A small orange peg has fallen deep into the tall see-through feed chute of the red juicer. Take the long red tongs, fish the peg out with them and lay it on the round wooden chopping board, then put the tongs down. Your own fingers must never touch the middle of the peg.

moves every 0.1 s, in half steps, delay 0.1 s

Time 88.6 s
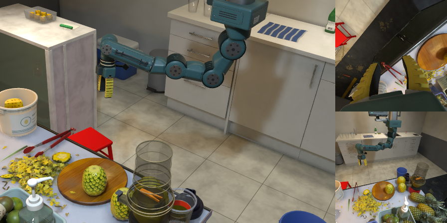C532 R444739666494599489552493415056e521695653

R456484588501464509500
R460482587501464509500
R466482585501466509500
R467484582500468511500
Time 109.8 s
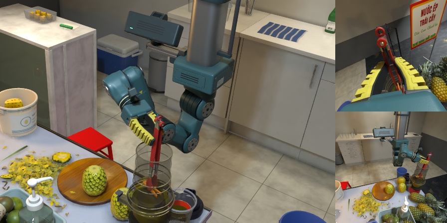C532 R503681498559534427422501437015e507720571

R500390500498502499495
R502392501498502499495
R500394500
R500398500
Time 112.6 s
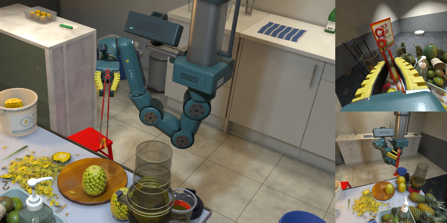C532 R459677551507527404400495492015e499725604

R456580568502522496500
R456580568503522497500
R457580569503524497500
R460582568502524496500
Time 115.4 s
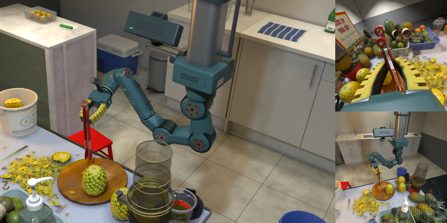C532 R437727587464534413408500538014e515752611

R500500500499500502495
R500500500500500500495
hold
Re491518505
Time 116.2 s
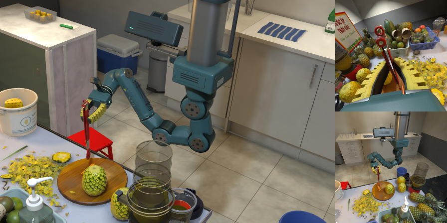C532 R437727587464534413408500538011e514753611

R477494512502494510500
R456488522505488518500
R439486530507484525500
R431484534510484528500
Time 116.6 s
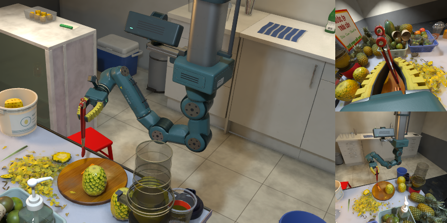C532 R432726589466533412406493534011e509750613

R429484535511484531500
R429484535510484533500
R429484533510484533500
R433486530513484532500
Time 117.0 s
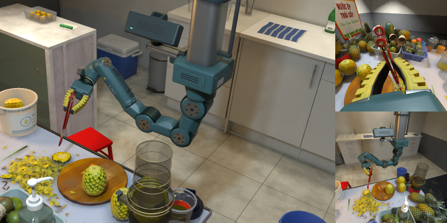C532 R417723597471532410407470520011e494741620

R436488527514484532500
R443492526514486532500
R449494522514486532500
R456498520515486530500
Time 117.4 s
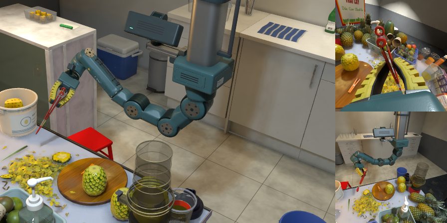C532 R404720603475534410415448504011e482730625

R463500519517486531500
R471502516518484529500
R478506515518484529500
R483508514520486530500
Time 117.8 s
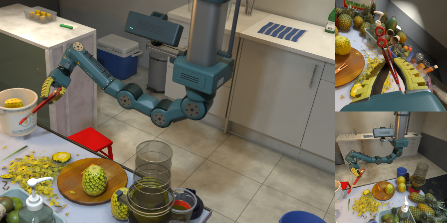C532 R396720607478539411429431487011e475719627

R489512515520486528500
R492516514520484528500
R494518515520482528500
R497522516519482526500
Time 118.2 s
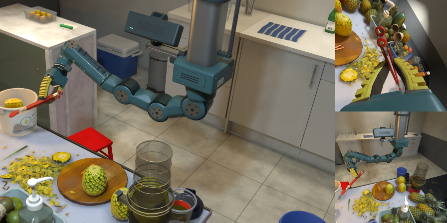C532 R393723610479547414448420469011e472715628

R498524519520482524500
R502526520520482524500
R502526520522480525500
R505532524522478525500
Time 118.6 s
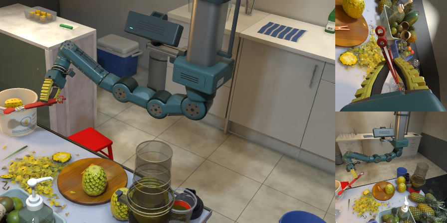C532 R393728614481555419469418451011e470714628

R504530526520478524500
R505532528521478522500
R507534529522476520500
R507534529520476519500
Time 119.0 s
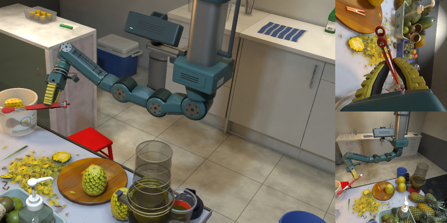C532 R394735620483564425493424436011e470714628

R508536532520476519500
R507538534522476520500
R507538534522476520500
R505540535520474519500
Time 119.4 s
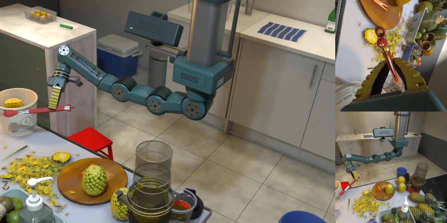C532 R396743627486573433516435426011e469714629

R507542535520474519500
R504542537520474519500
R504544537520474519500
R504544537520474519500
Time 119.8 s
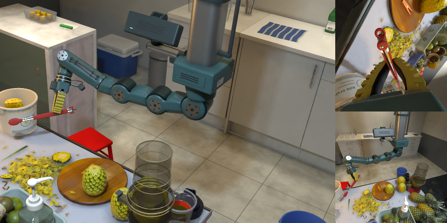C532 R397752634487580442540450423011e469715629

R504546537520474519500
R505548535520474519500
R504546537520474519500
R505546535519476521500
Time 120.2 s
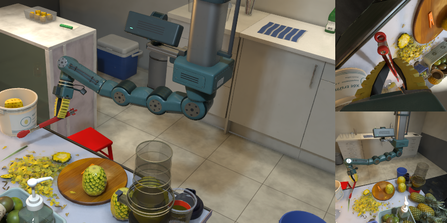C532 R398762642486586451561468427011e470720630

R505546533519476521500
R509550530518476519500
R508550527518476519500
R506556522515482515500
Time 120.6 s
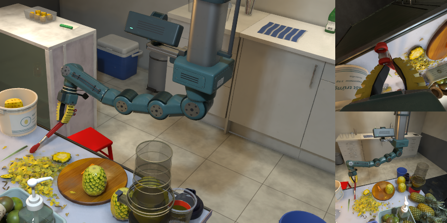C532 R400773649481590461577489437011e473731630

R504558515509488508500
R501548507505494504500
R499530502
R500516500
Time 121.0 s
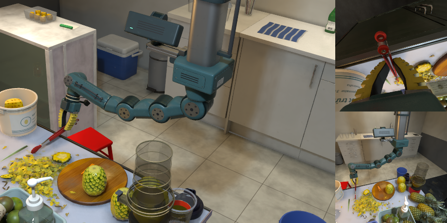C532 R401784653478591465584499445011e475738630

R500506500
hold
hold
hold
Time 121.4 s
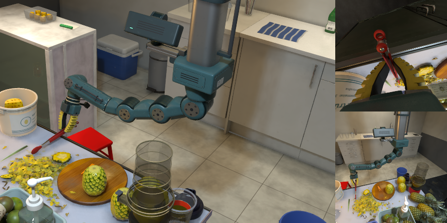C532 R401786653478591466583500445011e476739629

hold
R500500500
R500508500505500498500
R502516501509500495500
R503522499509500493500
R500524500509500495500
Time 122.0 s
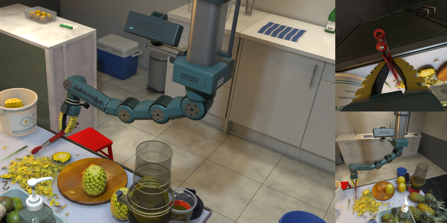C532 R401788653479593468583500445011e475739629

R498520499
R500512500501500498540
R500506500500500500540
R500502500500500500540
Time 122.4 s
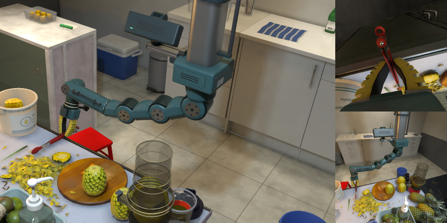C532 R401792653482594472583500445015e475738628

R503502499500500500530
hold
hold
R500498500
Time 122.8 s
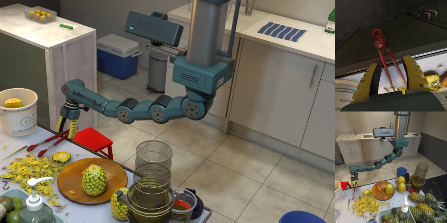C532 R401792653481594472583500445057e475739628

R501490503
R505476509500500500535
R511452516
R513432521
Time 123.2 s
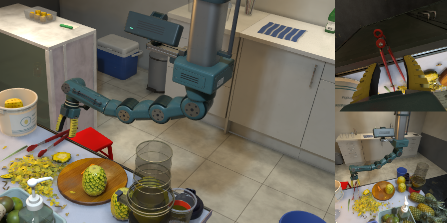C532 R401790653481594472583500445065e475739628

R514424523
R515426522
R513444516
R507466509
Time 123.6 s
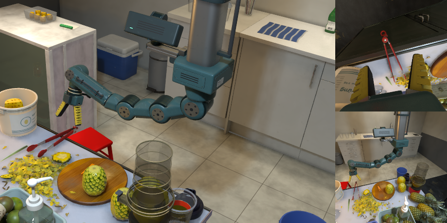C532 R404774658481594472583501445092e475736631

R503486503
R500496500
hold
hold
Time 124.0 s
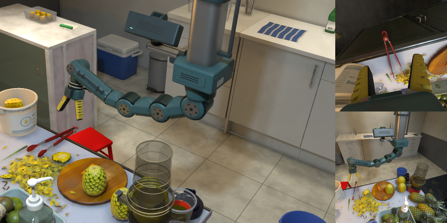C532 R405770659481594472583500445092e475734632

hold
hold
hold
hold
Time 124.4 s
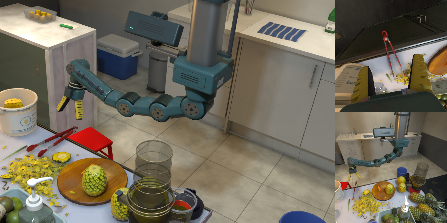C532 R405770659481594472583500445092e475733632

hold
hold
hold
hold
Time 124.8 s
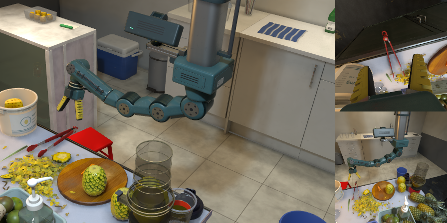C532 R405770659481594472583500445092e475733632

done
